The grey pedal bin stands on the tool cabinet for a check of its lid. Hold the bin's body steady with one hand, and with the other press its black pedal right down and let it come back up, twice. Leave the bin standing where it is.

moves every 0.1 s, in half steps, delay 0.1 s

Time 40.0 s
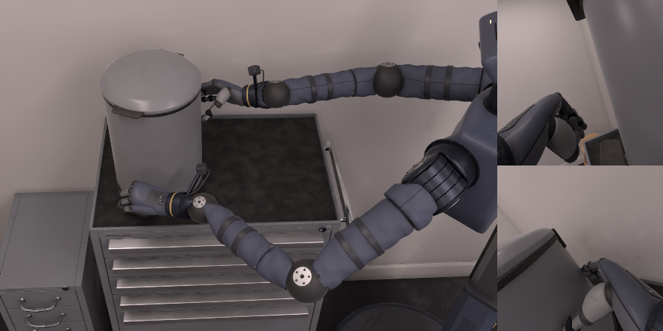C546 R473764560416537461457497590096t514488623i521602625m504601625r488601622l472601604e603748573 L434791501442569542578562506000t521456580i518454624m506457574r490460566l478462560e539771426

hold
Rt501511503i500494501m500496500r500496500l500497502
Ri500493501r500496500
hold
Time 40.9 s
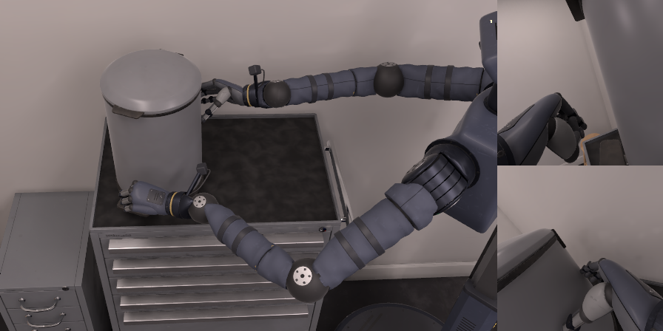C546 R473764560416537461457497590093t514491624i520599625m504599625r488595622l472594608e603748573 L434792501441569542578562506000t521456580i518454624m506457574r490460566l478462560e539772427

L498548532
L498558527
L497558518e509530536
L499550508e507522525
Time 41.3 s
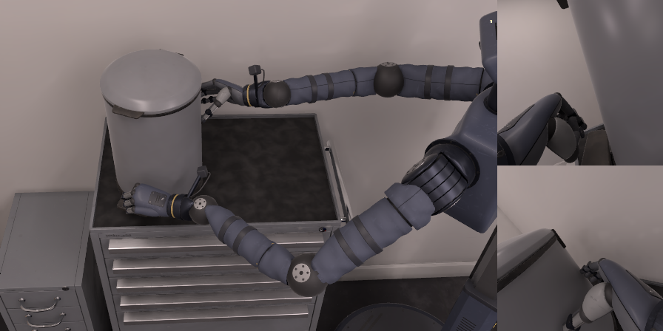C546 R473764561416537461457498590093t514491624i520599625m504599625r488595622l472594607e603748573 L434803508442569542578562506000t521456580i518454624m506457574r490460566l478462560e541780437

L499536504e508518518
L498532499e510518517
L498532499e510518517
L501538498498500499500e510518517
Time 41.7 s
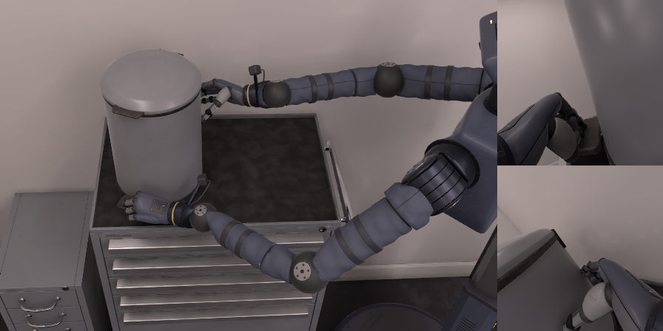C546 R474764561416537461457497590092t514492624i520598625m504599625r488595622l472594607e603748573 L434809509441569543578563506000t521456580i518453624m506457574r490460566l478462560e543784440

R492504499i500495501m500499500r500499500l500501500 L496550499i499499500e513520522
Rt501505501 L492558499497500497500e513522527
L492564499
Rt501504501m500499500r500499500 L492562499i500503499
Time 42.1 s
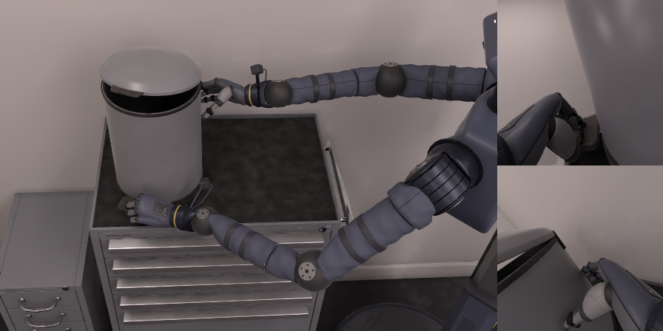C546 R475764560416537461457497590086t514497625i520596626m504598625r488594622l472595607e602748573 L434813509440567543577564506000t521456580i517449625m506457574r490460566l478462560e545787444

Rl500499500 L492558499i500504499
hold
hold
L493528497i501505498
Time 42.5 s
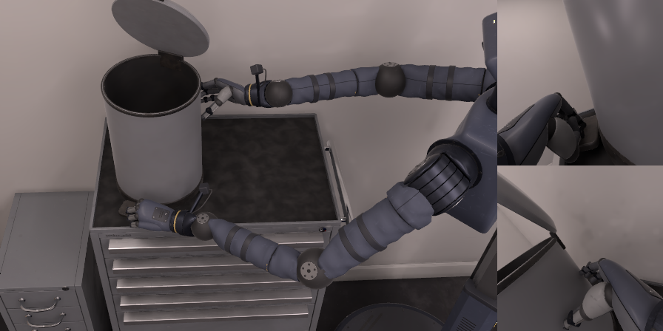C546 R474764561416537461457497590085t514496625i520595626m504598625r488593622l472593607e603748573 L434817509441568543577564506000t521456580i517450625m506457574r490460566l478462560e546789446

hold
Li501506498
Li500505498
L493520497i500506498
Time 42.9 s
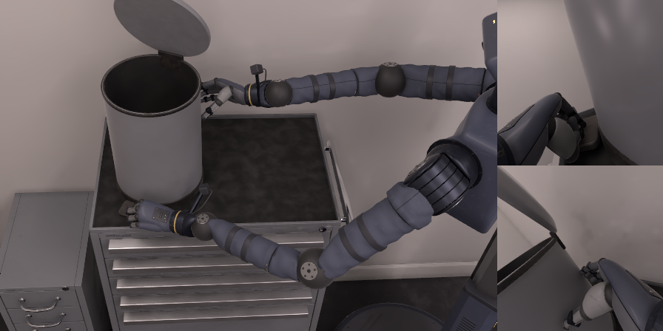C546 R474764561416537461457497590085t514497625i520595626m504598625r488593622l472594607e603748573 L434817509441568543577564506000t521456580i517449625m506457574r490460566l478462560e546789446

L493512497
L493496497i501507498
L494482498i501507498
L496468499i501507498
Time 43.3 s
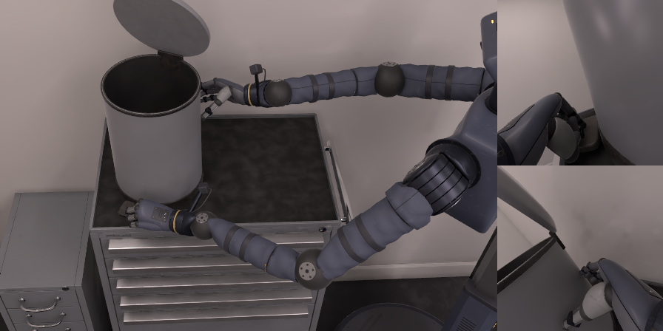C546 R474764561416537460456497590086t515496625i520595626m504598625r488593622l472594607e603748573 L434816509441569542578563505000t521456580i517453624m506457574r490460566l478462560e545786443

L498462499
L500462500
L499464502i500503499
L497474501i499497501
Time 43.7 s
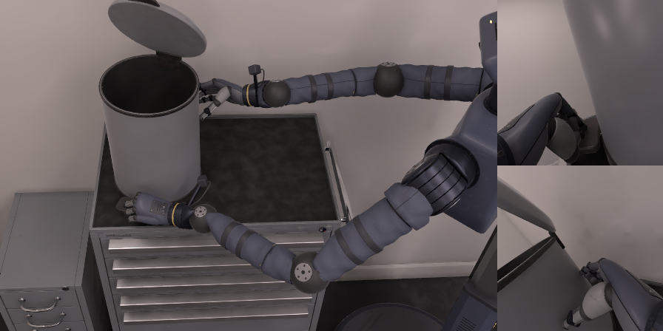C546 R473764561416537460456497590085t515497626i520595626m504598625r488593622l472594607e602748573 L434808508442569542578562505000t521456580i518456623m506457574r490460566l478462560e542782438

L498486499i499496501
L498494499
L498494499i500498501
Li500501500
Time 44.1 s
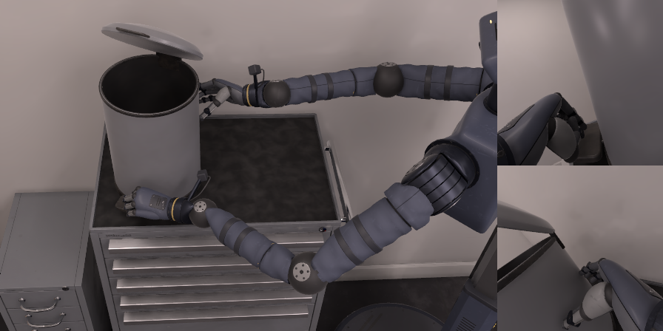C546 R473764561416537460456497590085t515497626i520595626m504598625r488593622l472594607e602748573 L434805509442569542578562505000t521456580i517454624m506457574r490460566l478462560e541781437

Li500501500
L498504499i500499500
L498506499
L500510500
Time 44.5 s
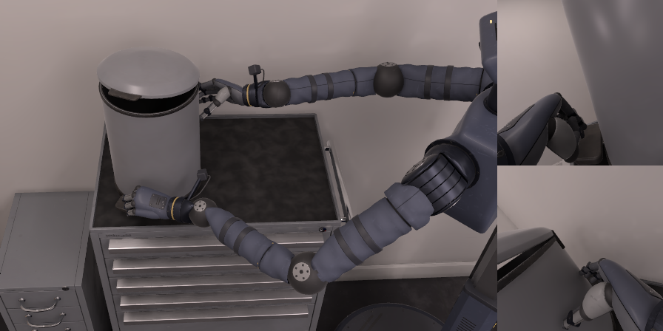C546 R473764561416537460456497590085t515497626i520595626m504598625r488593622l472594607e602748573 L433805508442569542578562505000t521456580i518454624m506457574r490460566l478462560e541781437

L500512500i500498501
L498520499
L498528499e504508510
L500532500
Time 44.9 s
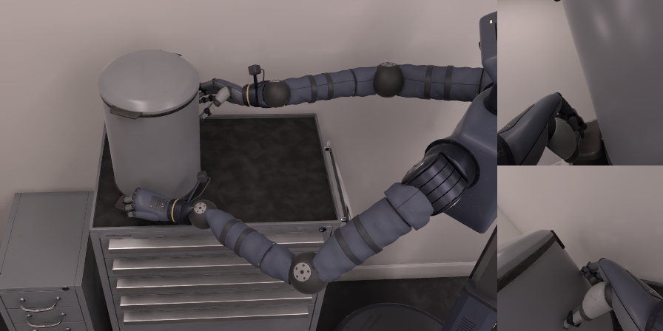C546 R473764561416537460456497590085t515497626i520595626m504598625r488593622l472594607e602748573 L433808508442569542578562505000t521456580i518453624m506457574r490460566l478462560e542782439

L498530499
L500538500
L498550499
Rt500502500i500498500 L494558500i500503499
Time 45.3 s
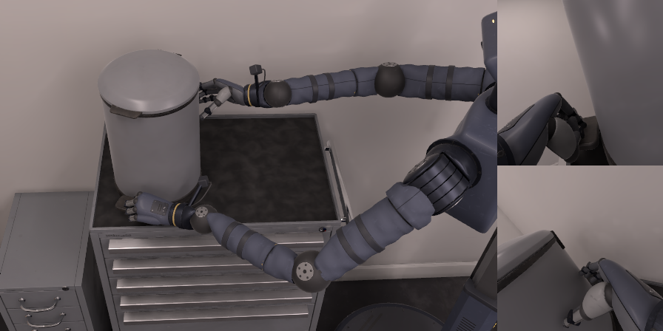C546 R474764560416537461457497590082t515499626i520594626m504598625r488593622l472594607e602748573 L434810508441568543577563506000t521456580i518449626m506457574r490460566l478462560e544784441

L492564499i500505498
Rt500504500i500498500m500499500 L492562499i500506498
Rt500495498i501501499m500497500r500497500l500496502 L492558499i500506498
Rt500502498i501499499m500495500r500495500 L492548499i500506498
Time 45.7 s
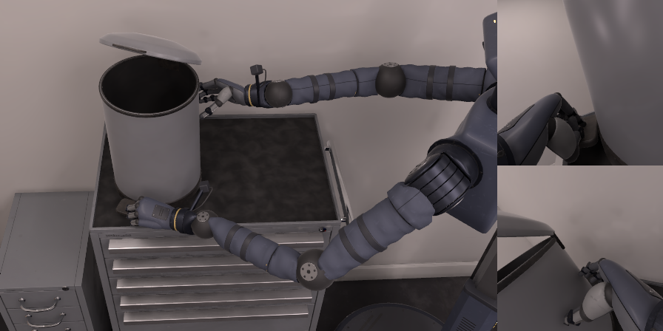C546 R474764560416537461457497590077t515503626i520592626m504597625r488593622l472594607e602748572 L434815508440568543577564506000t521456580i517449626m506457574r490460566l478462560e546788445

Rt500504498i500498499m500495500 Li500506498
Rt500502499i500496500m500495500 Li500506498
Rt500503500m500495500
Rt500503500m500499500r500497500l500498500 Li501506498
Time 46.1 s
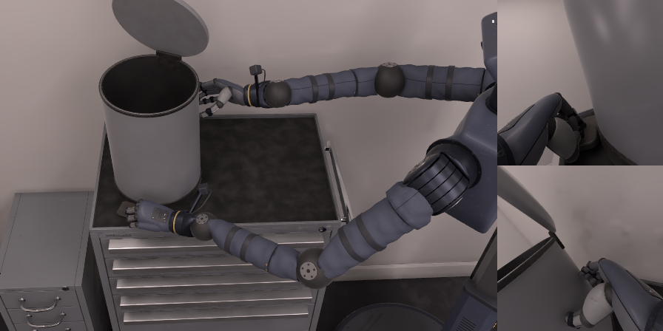C546 R474764560416537461457497590072t515504624i521590625m504592625r488588622l472590609e602748573 L434817509441568543577564506000t521456580i517450625m506457574r490460566l478462560e546789446

Rt500508500i500496500m500499500l500497500 Li501507497
Rt500506500m500501500r500498500l500499500 L496526499
Rt501500500i500499500m500502500r500503500l500504499 L496518499
Rt501494500i500503500m500503500r500507500l500507498 L496506499i500505498
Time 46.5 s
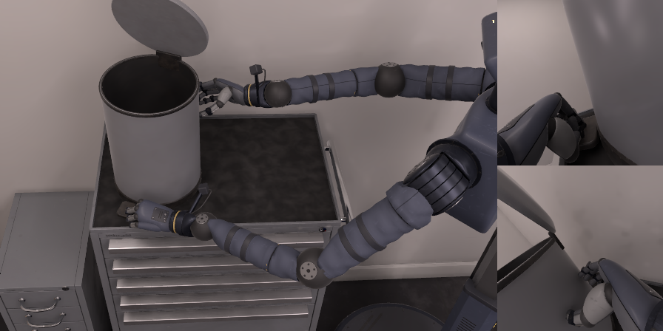C546 R474764561416537461457497590066t514508624i521589625m504590625r488586622l472587609e602748573 L434817509441568543577564506000t521456580i517451625m506457574r490460566l478462560e546788446

Rt501492500i500505500m500503500r500507500l500506498 L496490499
Rt501493500l500503499 L498476499i500504498
Rt502495500r500502500 L500464500i500504498
Rl500501500 L500462500i500501500
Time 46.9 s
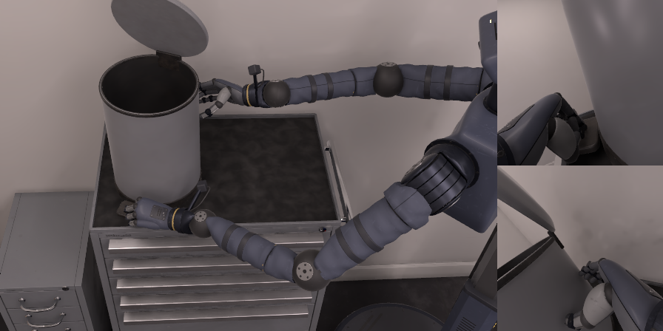C546 R473764561416537460456497590078t513500624i521593625m504593625r488593622l472594607e603748573 L433813509442569542578562505000t521456580i518456623m506457574r490460566l478462560e544785441

L500462500i499500500
Rt502499500 L501470498i499499500
Li500499500
Rt502500501i501499500 L500498500
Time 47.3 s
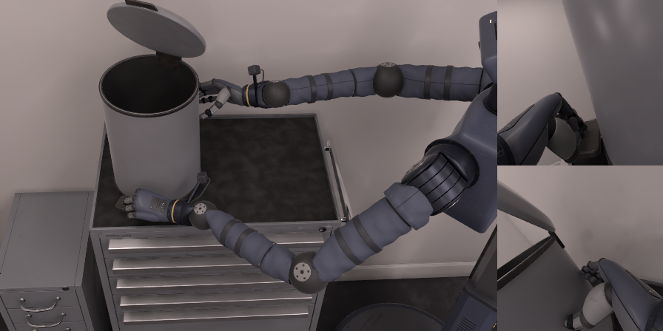C546 R473764561416537461457497590080t514499624i521594625m504593625r488594622l472595607e602748573 L433807508442569542578562506000t521456580i518456623m506457574r490460566l478462560e542782438

Li500498501
Rt503501501
hold
Rt501502500i500496500m500499500r500494500l500494502 Li499498501
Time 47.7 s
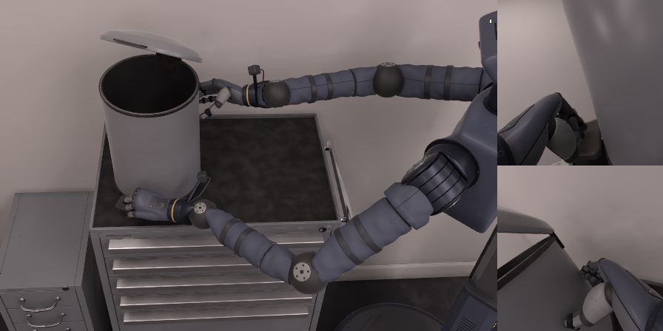C546 R473764561416537461457497590080t515499625i521594625m504593625r488594622l472595607e602748573 L434806509442569542578562505000t521456580i518454624m506457574r490460566l478462560e542781438

Rt501506501i500494501m500498500
L499494497e495490491
Rt501507501m500498500r500497500 L500482496
L501470486
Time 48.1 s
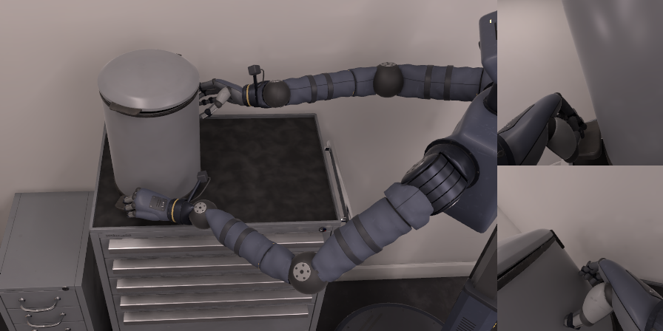C546 R473764561416537461457497590077t514500625i521592625m504591625r488588622l473586610e602748573 L434806509442569542578562505000t521456580i517454624m506457574r490460566l478462560e541781437

Rt501506500r500499500 L506464474
L510462463
L513466458
R500500500t501503500i500498500l500502500 L512470453
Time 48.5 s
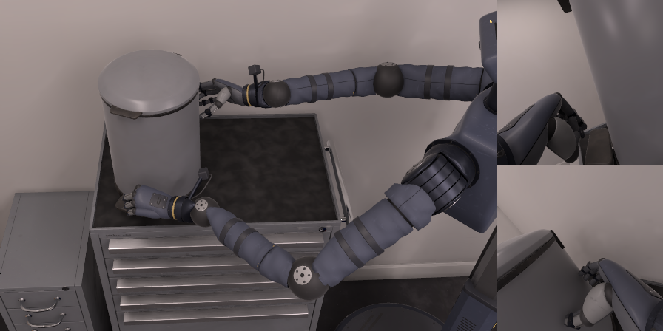C546 R473764561416537461457498590076t514501625i521592626m504590625r488586622l473586610e603748573 L435797502441569542578562505000t521456580i517454624m506457574r490460566l478462560e541774427

R507500503t500500501i500499500l500501500e507500516 L514474450
R519500507t500498500i500502500m500502500r500502500l500501500e513494533 L516478450
R529498514t500495500i500505500m500504500r500504500l500503499e521496545 L516478450
R541494521t501488498i500513499m500515500r500517500l499515494e528502554 L517480453
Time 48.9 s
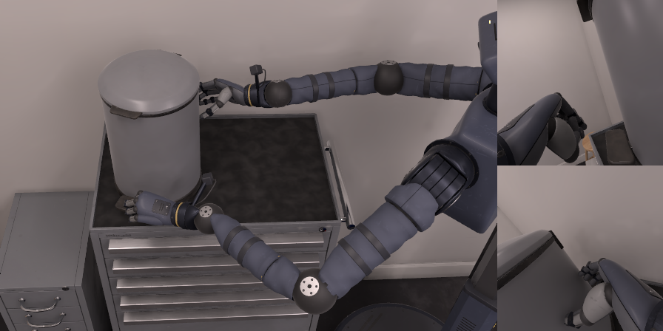C546 R475764561416537461457497590076t514501625i521592626m504591625r488587622l473587610e604748576 L438793493442569542578562505000t521456580i517454624m506457574r490460566l478462560e543770418

R550490525i500512499m500514500l500514494e536504562 L516484459
R557486529l500510496e543508565 L511490468
R563480532t500497499r500506499l500506497e549512565 L507492477
R558480528r500504500e548504558 L503496486
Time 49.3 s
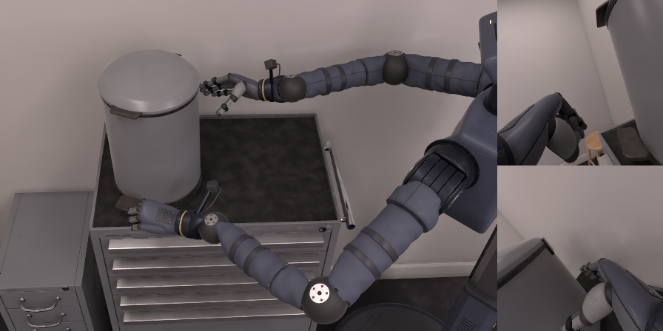C546 R487762567416537461457497590096t515489623i521604625m504606625r488604622l473601604e614749592 L441789483442569542578562505000t521456580i517454624m506457574r490460566l478462560e546763408

R547482523t500499500 L502498494
R529486514t500499500
R511494504
hold
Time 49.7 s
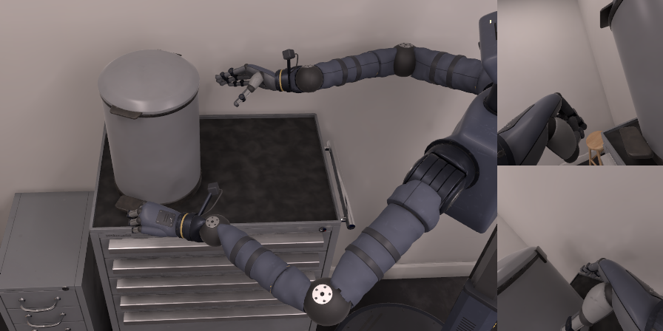C546 R496758571416537461457497590096t515488623i521604625m504606625r488607622l472604603e620749599 L442789482442569542578562505000t521456580i517454624m506457574r490460566l478462560e546762408

hold
hold
hold
hold
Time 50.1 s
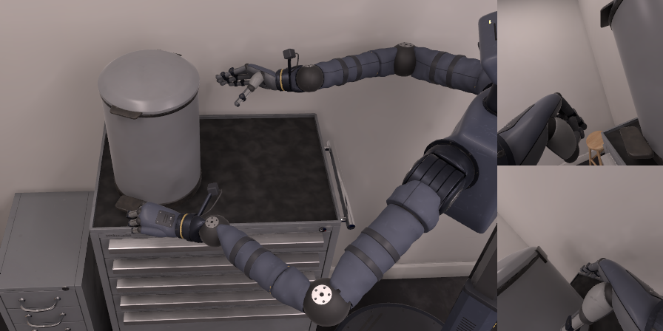C546 R495758571416537461457497590096t515488623i521604625m504606625r488607622l472604602e620749599 L441789482442569542578562505000t521456580i517454624m506457574r490460566l478462560e546762408

hold
hold
hold
hold
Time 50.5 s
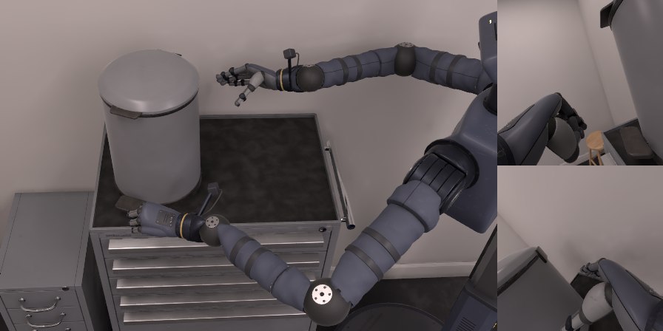C546 R495758571416537461457497590096t515488623i521604625m504606625r488607622l472604602e620749599 L441789482442569542578562505000t521456580i517454624m506457574r490460566l478462560e546762408

hold
hold
hold
hold
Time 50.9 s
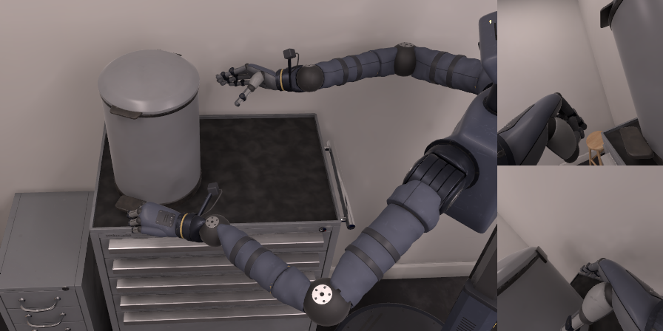C546 R495758571416537461457497590096t515488623i521604625m504606625r488607622l472604602e620749599 L441789482442569542578562505000t521456580i517454624m506457574r490460566l478462560e546762408

done
